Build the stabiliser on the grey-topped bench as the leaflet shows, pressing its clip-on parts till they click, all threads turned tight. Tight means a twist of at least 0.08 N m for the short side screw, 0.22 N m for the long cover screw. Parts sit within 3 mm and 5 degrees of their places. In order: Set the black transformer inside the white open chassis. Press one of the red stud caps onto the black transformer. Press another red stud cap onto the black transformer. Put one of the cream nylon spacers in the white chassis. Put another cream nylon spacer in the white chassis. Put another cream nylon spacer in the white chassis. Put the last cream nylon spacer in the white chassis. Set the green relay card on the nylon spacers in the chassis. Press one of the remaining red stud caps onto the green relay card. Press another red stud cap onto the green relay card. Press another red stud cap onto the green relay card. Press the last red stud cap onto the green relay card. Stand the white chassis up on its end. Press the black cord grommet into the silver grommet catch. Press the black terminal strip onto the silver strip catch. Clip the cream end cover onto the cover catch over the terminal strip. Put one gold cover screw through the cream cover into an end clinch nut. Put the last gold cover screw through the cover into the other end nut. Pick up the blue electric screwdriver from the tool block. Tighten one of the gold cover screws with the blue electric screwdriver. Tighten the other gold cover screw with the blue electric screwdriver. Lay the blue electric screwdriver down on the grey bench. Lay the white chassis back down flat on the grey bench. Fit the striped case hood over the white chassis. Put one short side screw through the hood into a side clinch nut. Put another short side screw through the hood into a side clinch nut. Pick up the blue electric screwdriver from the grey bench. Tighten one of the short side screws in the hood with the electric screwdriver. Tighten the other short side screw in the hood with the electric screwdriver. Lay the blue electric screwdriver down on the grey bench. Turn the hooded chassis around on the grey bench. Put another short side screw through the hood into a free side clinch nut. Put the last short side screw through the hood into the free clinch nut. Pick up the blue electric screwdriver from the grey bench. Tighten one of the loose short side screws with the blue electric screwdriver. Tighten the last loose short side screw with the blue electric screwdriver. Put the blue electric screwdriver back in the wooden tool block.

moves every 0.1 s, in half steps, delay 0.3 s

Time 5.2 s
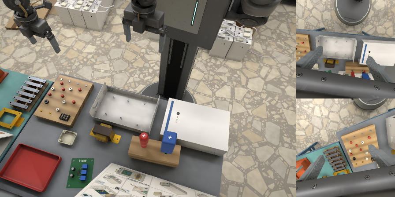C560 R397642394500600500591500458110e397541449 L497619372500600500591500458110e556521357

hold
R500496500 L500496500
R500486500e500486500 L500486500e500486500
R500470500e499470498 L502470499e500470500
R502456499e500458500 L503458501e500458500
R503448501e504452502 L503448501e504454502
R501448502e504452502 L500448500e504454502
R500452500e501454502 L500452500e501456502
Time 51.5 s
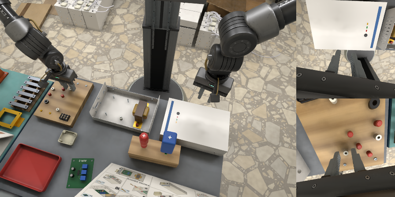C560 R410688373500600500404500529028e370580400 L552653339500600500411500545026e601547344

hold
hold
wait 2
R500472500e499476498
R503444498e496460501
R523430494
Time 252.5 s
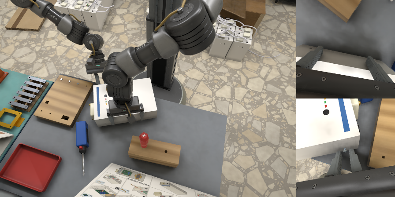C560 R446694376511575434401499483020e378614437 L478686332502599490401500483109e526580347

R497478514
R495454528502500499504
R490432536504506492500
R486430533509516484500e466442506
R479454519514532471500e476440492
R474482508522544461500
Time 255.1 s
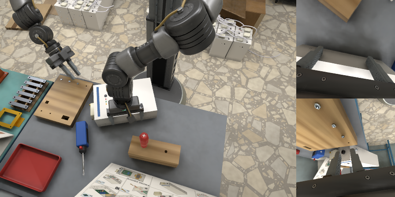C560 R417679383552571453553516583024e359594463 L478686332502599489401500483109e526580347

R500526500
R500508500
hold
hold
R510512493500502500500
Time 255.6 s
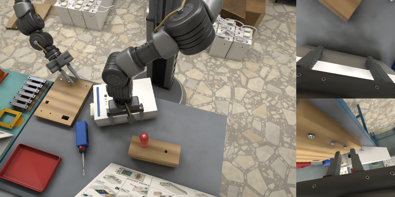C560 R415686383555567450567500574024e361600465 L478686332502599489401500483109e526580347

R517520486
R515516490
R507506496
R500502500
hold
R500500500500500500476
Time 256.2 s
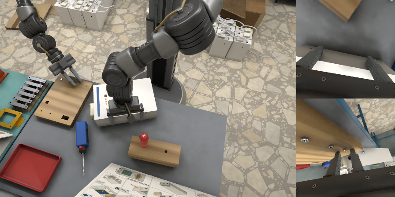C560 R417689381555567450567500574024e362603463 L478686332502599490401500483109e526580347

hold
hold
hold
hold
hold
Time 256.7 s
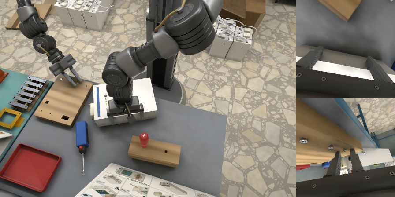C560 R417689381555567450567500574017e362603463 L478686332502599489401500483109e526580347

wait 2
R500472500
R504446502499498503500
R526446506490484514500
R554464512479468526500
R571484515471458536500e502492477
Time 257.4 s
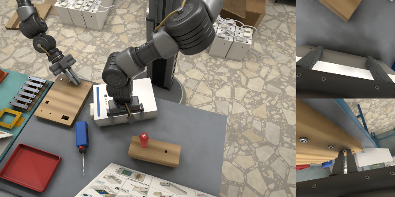C560 R417687381555567449568500574008e362602463 L478686332502599489401500483109e526580347

R576498516468454541500
R576504516467452544500
R577508518469452543500
R577506518468452541500
R577506518466452542500
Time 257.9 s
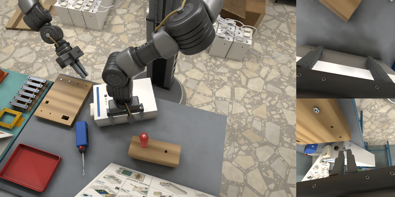C560 R430679384552570451541530586008e361598461 L478686332502599489401500483109e526580347

R578506515464452544500
R578506515466454542500e531536457
R579506517466452542500
R576504516466452542500
R577506518467452544500
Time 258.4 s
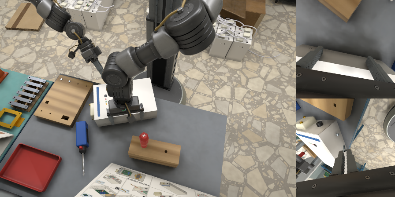C560 R450681389545574450485562577008e366605451 L478686332502599489401500483109e526580347

R578504515467452544500
R579504514466452542500
R579504514466452542500e562572492
R578504515466452542500e568576500
R573508511469456540500e570572501
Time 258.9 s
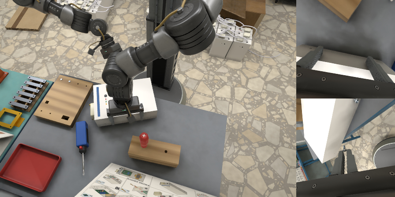C560 R470683393539574445433564539008e378618442 L478686332502599489401500483109e526580347

R559530491475466531500e565552490
R544554468481476522500
R524552457491486511500
R512536461
R502516474
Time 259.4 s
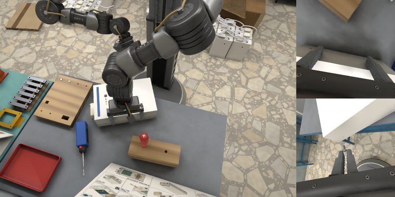C560 R490686396536571440408539492008e395635440 L478686332502599489401500483109e526580347

R500506490500500500500
hold
R501498502
hold
R502498496
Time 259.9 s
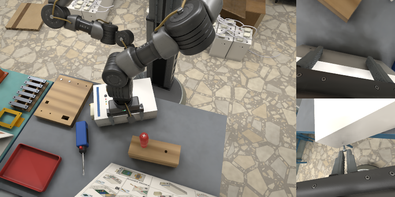C560 R493694387536570439407534485008e400636435 L478686332502599490401500483109e526580347

R502498492498498501500
R501498487
R503498486
R500500490
hold
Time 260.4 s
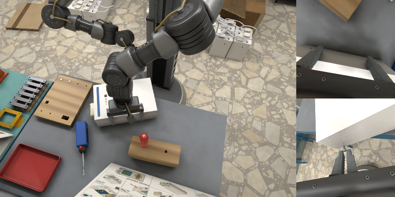C560 R494694387536570439407534484008e400636435 L478686332502599489401500483109e526580347

hold
hold
R502498499
R502498496
hold
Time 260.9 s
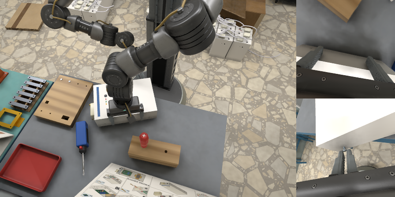C560 R494694385536570439407534484008e401635434 L478686332502599489401500483109e526580347

hold
R500498500500500500513
hold
hold
hold
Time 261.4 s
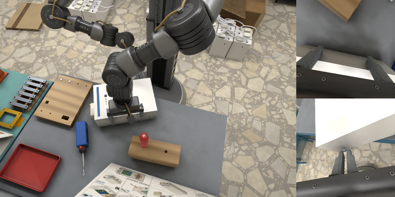C560 R494694384536570439407534484008e401635433 L478686332502599489401500483109e526580347

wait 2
R501500502
R499496503
R495476513
R487452523
R485424525
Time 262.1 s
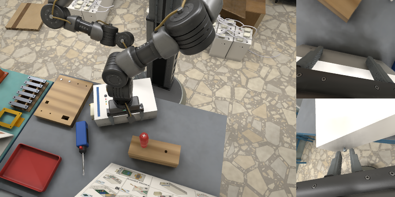C560 R494694384536570439407534484021e401635433 L478686332502599489401500483109e526580347

R488406518500502500540e471460479
R485412506502508496540e475450466
R483424497503514491540e478442457
R477438487505520487531e484430444
R463456467510536476500
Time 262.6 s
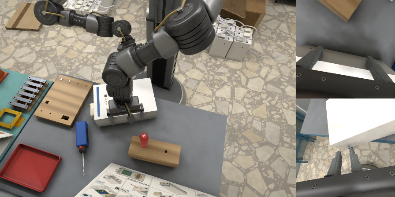C560 R491679389536570439407534484021e395630432 L478686332502599489401500483109e526580347

R450474444515552466500
R445490433517558462500
R445498433517560462500
R446502435519560460500e493460483
R446500435519560460500e494466485
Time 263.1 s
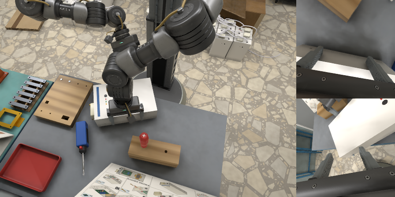C560 R483664383531569435414550512066e390613421 L478686332502599489401500483109e526580347

R446500435517560462500e496478491
R446502435517562462500e499488491
R446500435516560460500e501488494
R446500435516560460500e502494496
R447502437517560462500e504498495
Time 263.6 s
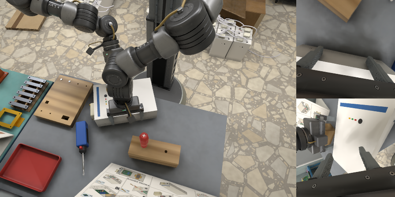C560 R469664365520571433455568558066e388604417 L478686332502599489401500483109e526580347

R450502437517560462500e509500492
R450500437516560460500e512498489
R450500437517558462500
R449500438517558462500
R449502438517560462500
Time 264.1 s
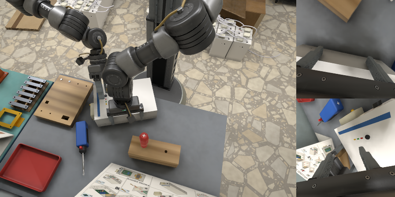C560 R456665347510576436518561577066e389603416 L478686332502599489401500483109e526580347

R451502439517560462500
R451504439516560463500
R451516439516558463500
R455532444515554466500
R466542458511542473500
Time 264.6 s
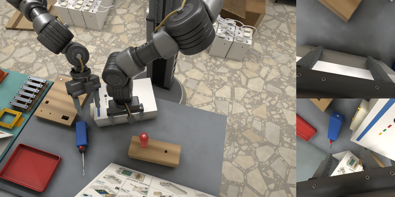C560 R442665331507584446574532559066e393603412 L478686332502599489401500483109e526580347

R479550473506528484500
R487554485503516491500
R491556490501510494500
R497552495501504497500
R498542497
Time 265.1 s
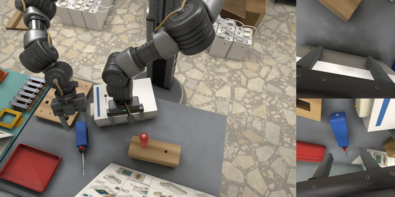C560 R433674318509588453597503524066e402605407 L478686332502599489401500483109e526580347

R500524500
hold
hold
R500498500
R501504497
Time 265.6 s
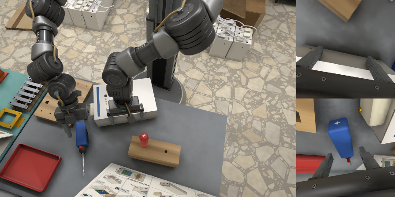C560 R432686316509588454598500520066e407610406 L478686332502599489401500483109e526580347

R502522484
R504542473
R507546471
R506540477
R503522486
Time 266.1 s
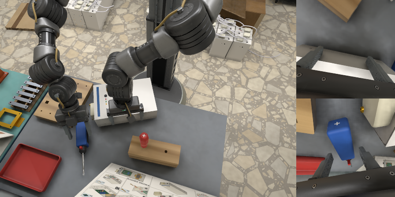C560 R432689314509588454598500520066e409611405 L478686332502599489401500483109e526580347

R499508496
hold
hold
R501500502499500498460
R503500501500500500460
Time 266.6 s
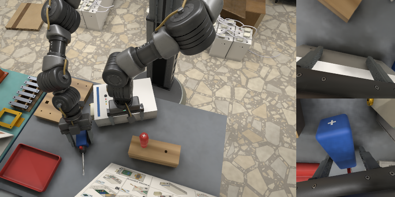C560 R433696310509588454598500520066e423611400 L478686332502599489401500483109e526580347

R500498500500500500460
R500498500500500500460
R500500500500500500460
R500498500500500500490
R500498500500500500490
